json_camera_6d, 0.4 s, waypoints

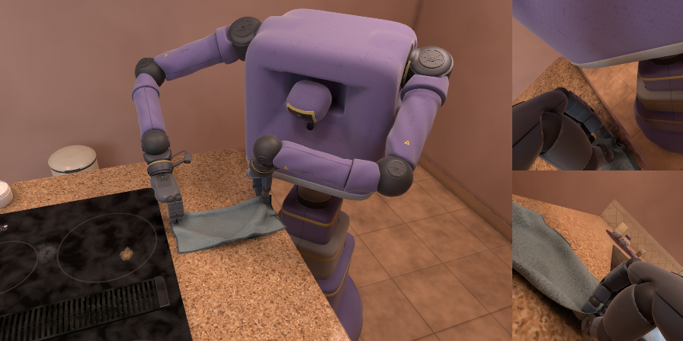R -206 122 1038, 5 93 36, 33 32 -89, 0, tips 17 26 105, 26 38 105, 7 38 105. L 18 72 1119, 4 91 41, 34 37 -87, 0, tips 17 -27 105, 26 -38 105, 7 -38 105. Camera 732, 3 -81 -58
{"right": {"position": [-0.206, 0.122, 1.038], "rotation": [0.942, -0.165, 0.293, 0.332, 0.319, -0.887], "gripper": 0.000, "thumb": [0.017, 0.026, 0.105], "index": [0.026, 0.038, 0.105], "middle": [0.007, 0.038, 0.105]}, "left": {"position": [0.018, 0.072, 1.119], "rotation": [0.941, -0.173, 0.291, 0.336, 0.371, -0.866], "gripper": 0.000, "thumb": [0.017, -0.027, 0.105], "index": [0.026, -0.038, 0.105], "middle": [0.007, -0.038, 0.105]}}

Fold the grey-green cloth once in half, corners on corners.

{"right": {"position": [-0.207, 0.123, 1.044], "rotation": [0.942, -0.166, 0.293, 0.333, 0.321, -0.887], "gripper": 0.000, "thumb": [0.019, 0.046, 0.098], "index": [0.026, 0.027, 0.098], "middle": [0.007, 0.033, 0.102]}, "left": {"position": [0.017, 0.072, 1.126], "rotation": [0.941, -0.173, 0.289, 0.335, 0.373, -0.865], "gripper": 0.000, "thumb": [0.019, -0.046, 0.098], "index": [0.026, -0.026, 0.098], "middle": [0.007, -0.032, 0.102]}}
